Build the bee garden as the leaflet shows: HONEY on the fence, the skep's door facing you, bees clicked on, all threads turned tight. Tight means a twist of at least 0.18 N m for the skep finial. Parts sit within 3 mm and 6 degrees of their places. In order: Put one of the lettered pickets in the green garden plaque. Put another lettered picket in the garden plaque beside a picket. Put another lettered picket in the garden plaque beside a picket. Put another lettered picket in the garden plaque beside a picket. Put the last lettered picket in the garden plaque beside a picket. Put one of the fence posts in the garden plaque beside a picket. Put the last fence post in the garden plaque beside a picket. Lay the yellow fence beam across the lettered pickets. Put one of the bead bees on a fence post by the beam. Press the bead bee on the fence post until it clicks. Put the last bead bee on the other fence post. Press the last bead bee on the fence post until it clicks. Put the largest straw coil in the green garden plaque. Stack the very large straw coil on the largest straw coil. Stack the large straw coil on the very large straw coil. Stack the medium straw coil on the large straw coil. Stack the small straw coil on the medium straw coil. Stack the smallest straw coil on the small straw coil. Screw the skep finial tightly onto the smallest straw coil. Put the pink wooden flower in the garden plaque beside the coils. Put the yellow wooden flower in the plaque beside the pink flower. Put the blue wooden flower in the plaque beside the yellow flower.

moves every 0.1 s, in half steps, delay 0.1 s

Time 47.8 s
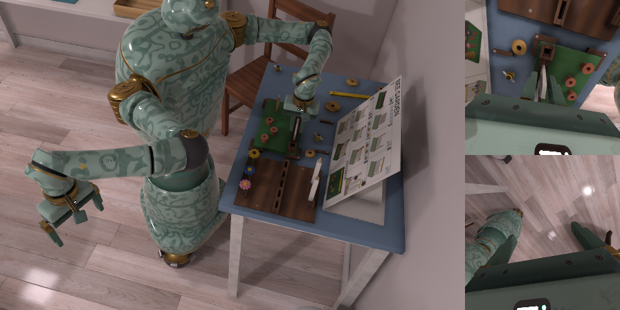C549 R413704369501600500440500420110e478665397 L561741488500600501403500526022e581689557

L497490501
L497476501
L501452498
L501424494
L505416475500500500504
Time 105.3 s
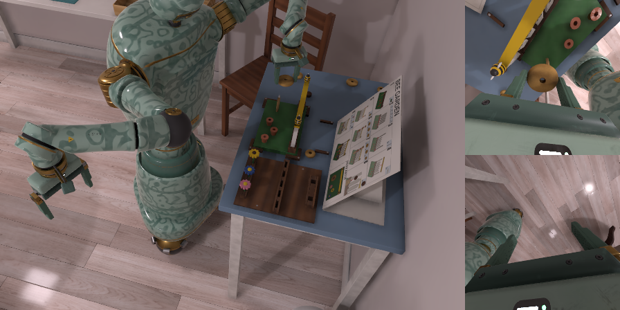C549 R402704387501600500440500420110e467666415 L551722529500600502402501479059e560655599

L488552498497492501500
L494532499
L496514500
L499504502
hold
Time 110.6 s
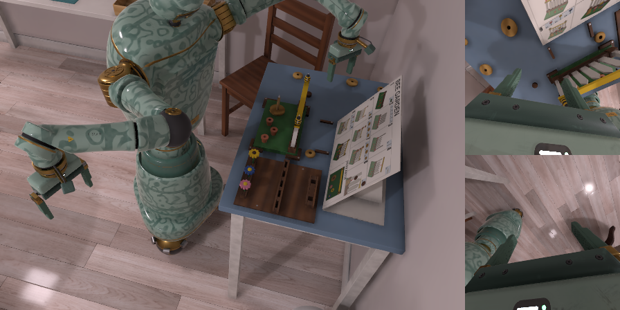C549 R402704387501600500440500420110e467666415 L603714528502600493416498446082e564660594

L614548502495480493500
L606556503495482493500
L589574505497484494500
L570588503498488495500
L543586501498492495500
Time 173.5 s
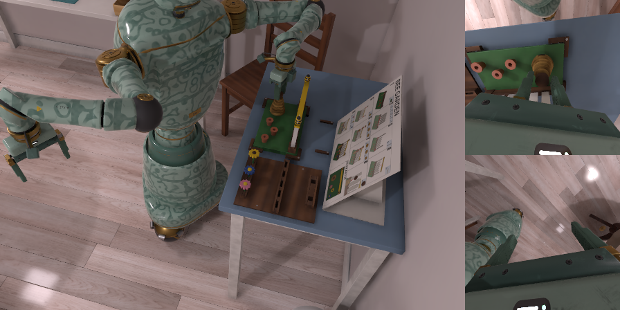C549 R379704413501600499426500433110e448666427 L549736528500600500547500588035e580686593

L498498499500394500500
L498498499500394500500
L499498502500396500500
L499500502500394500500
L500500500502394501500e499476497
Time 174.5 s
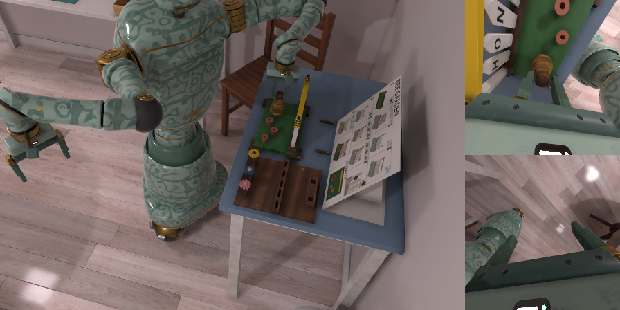C549 R379704413501600499426500433110e448666427 L549736528499600501400499502035e580677593

L499498502500394500500
L499498502502394501500
L500500500502394501500
L500500500500396500500
L500498500498410499500
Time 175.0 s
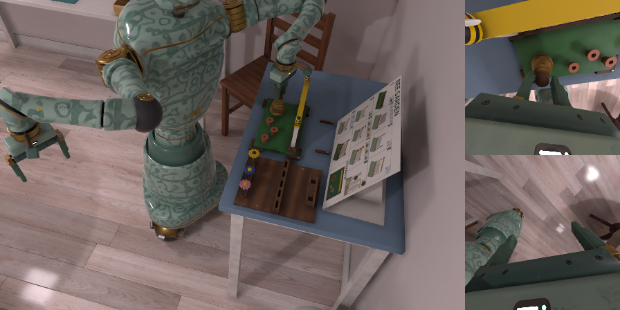C549 R379704413501600499426500433110e448666427 L549736528499600501446500416035e580673593

L501498503500430500484
L499498502500460500500
L500500500
hold
hold
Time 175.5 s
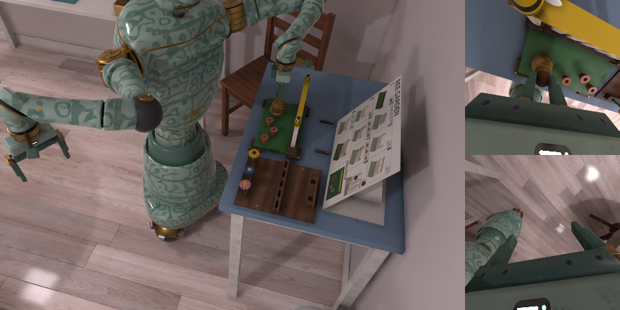C549 R379704413501600499426500433110e448666427 L549736528499600501487500401024e579672593

L500500500500500500492
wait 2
L500500500500530500500
L500500500500562500500
L500500500500584500500
L500500500499600502500
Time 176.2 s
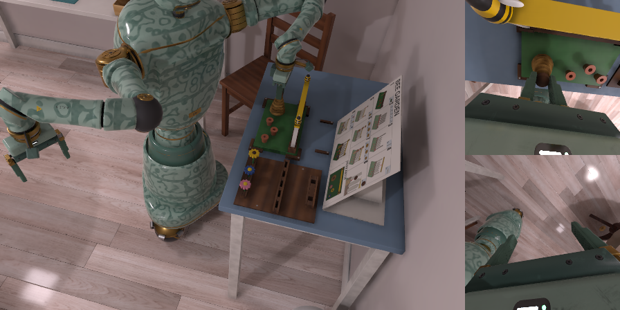C549 R379704413501600499426500433110e448666427 L549736528499600501457500410024e579673593

L500500500500606500500
L498500499498606499500
L498500499497606501500
L499500502500606500500
L499500502500606500500
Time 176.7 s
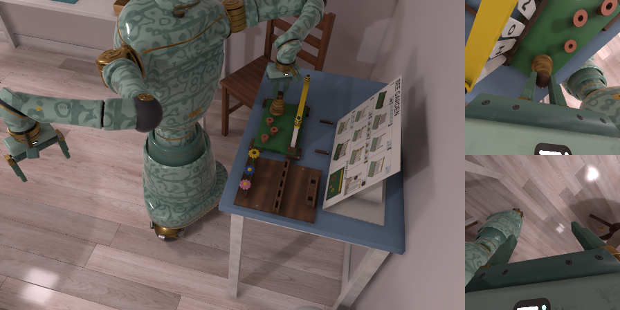C549 R379704413501600499426500433110e448666427 L549736528499600501401499489024e580677593

L499500502500608500500
L499500502500608500500e501508498
L499500502500606500500
L499500502500606500500
L499500502498606499500
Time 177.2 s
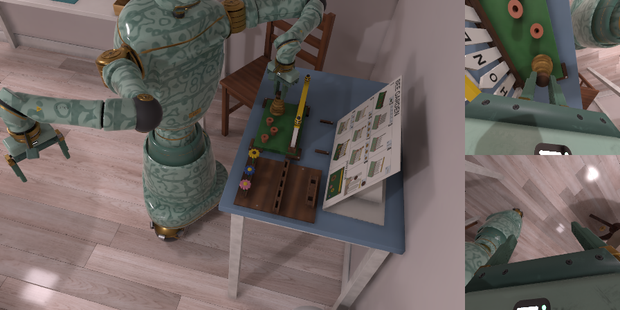C549 R379704413501600499426500433110e448666427 L549736528500600502440499580024e580680592

L499500502497606501500
L499500502500608500500
L499500502500608500500
L500500500500606500500
L500500500500606500500
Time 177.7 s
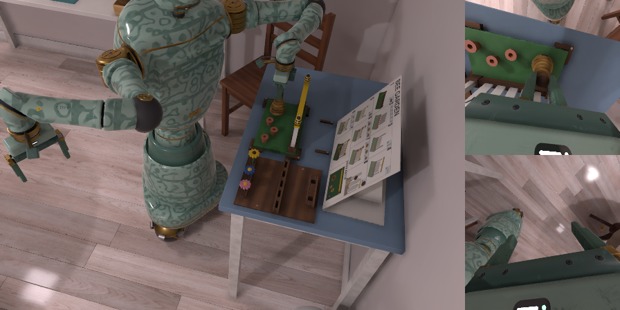C549 R379704413501600499426500433110e448666427 L549736528500600501538499592024e580684593

L500500500498606499500
L500500500498606499500
L500500500500608500500
L500500500500606500500
L500500500499608502500
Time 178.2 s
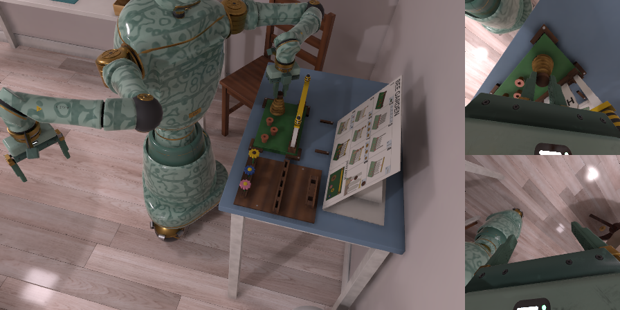C549 R379704413501600499426500433110e448666427 L549736528500600500599500515024e580689593

L500500500499608502500
L500500500500604500500e500510500
L500500500500590500500
L500500500500572500511
L500500500500540500500
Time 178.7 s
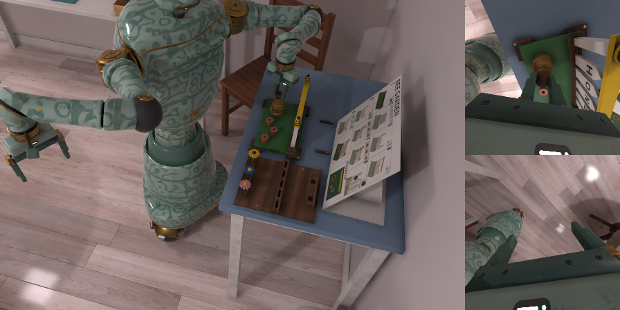C549 R379704413501600499426500433110e448666427 L549736528499600500570500429025e580693593

L500500500500512500500
hold
L499498502500496500500
L499498502500470500500
L499500502500442500500
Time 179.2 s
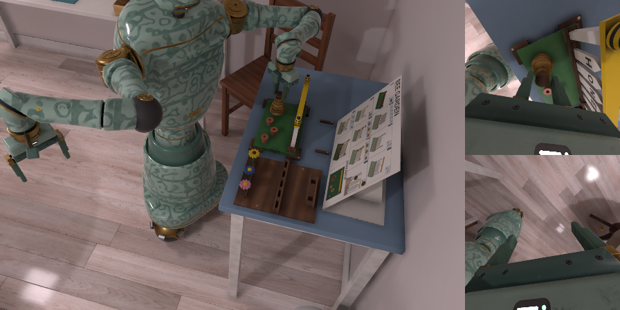C549 R379704413501600499426500433110e448666427 L549736528499600500565500424035e580694592

L499500502500418500500
L500498500500402500500
L500498500500396500500
L499500502500394500500
L497500501500394500500
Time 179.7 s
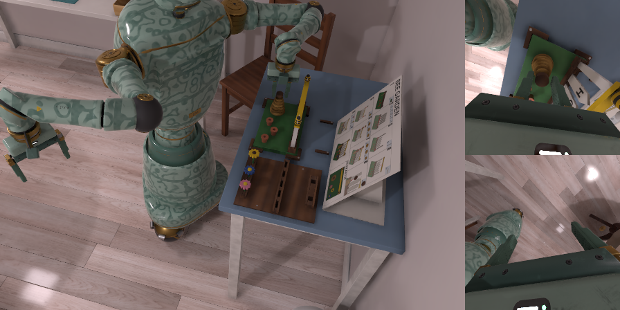C549 R379704413501600499426500433110e448666427 L549736528500600500600500500035e580690593

L497498501500394500500
L499498502500396500500
L500500500500396500500
L500500500500394500500
L499498502500394500500
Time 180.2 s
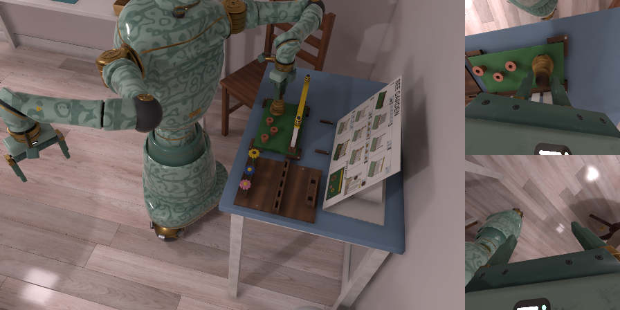C549 R379704413501600499426500433110e448666427 L549737528500600500552500585035e580686593

L499498502500396500500
L500498500502396501500
L498500499502396501500
L498500499500394500500
L500498500500394500500
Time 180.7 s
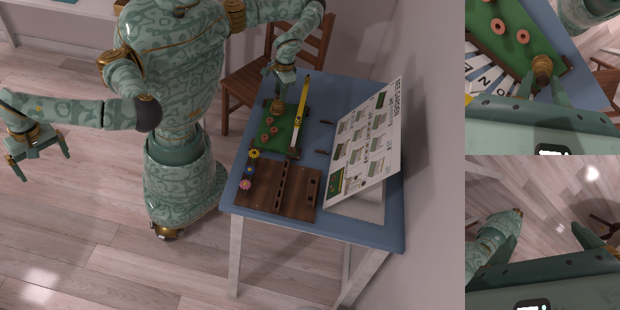C549 R379704413501600499426500433110e448666427 L549737528500600501455499589035e580682593

L499498502500394500500
L499500502500394500500
L500500500500396500500e498480499
L500498500502396501500
L500498500502394501500
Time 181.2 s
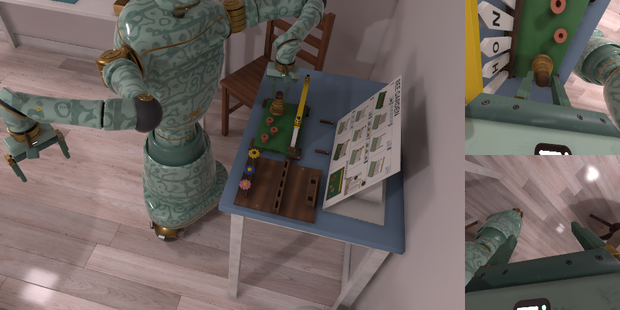C549 R379704413501600499426500433110e448666427 L549736528499600501400499509035e580678593

L500500500500396500500
L500500500500394500500
L499498502500394500500
L499498502500398500500
L500498500500412500500
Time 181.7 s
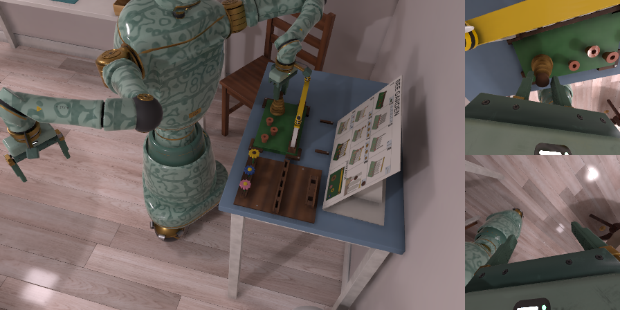C549 R379704413501600499426500433110e448666427 L549736528499600501440500420035e580674593

L500500500500430500484
L500500500500460500500
hold
hold
L499500502500500500492
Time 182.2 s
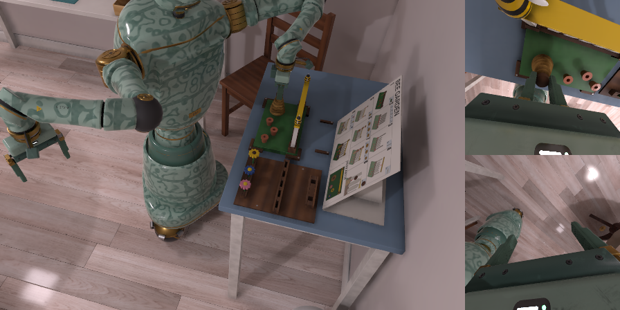C549 R379704413501600499426500433110e448666427 L549736528499600501479500402024e579672593

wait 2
L499500502500528500500
L499500502500560500500
L497500501500582500500
L497500501499598502500
L499500502499602502500
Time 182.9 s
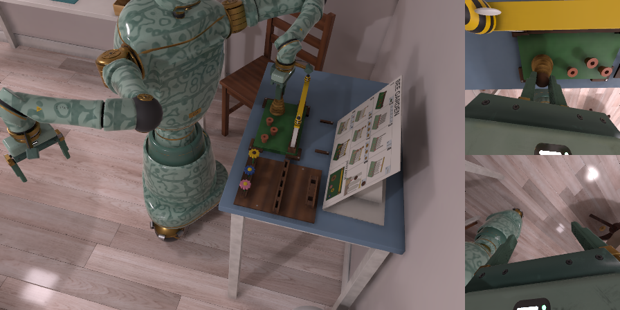C549 R379704413501600499426500433110e448666427 L549736528499600501443500418024e580674593

L499500502500602500500
L499500502500604500500
L499500502500604500500
L499500502500604500500
L499500502500604500500e501506498
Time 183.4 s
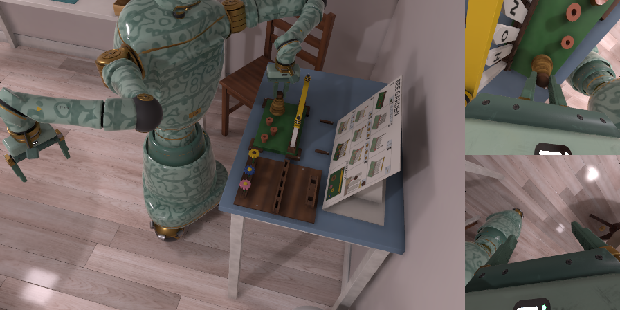C549 R379704413501600499426500433110e448666427 L549736528499600501400499503024e580678593

L499500502500604500500
L499500502498602499500
L502500501498602499500
L502500501500602500500
L502500501500602500500
